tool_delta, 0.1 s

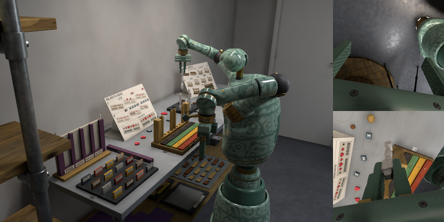R 116 464 2053, 0 100 1, 100 0 3, 15. L 159 564 1078, 0 100 -1, 29 1 96, 110. Base. Camera 839, 0 35 94, 100 0 0

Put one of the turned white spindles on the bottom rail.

R452481490500500488493 L500500500500500500500 B500500500
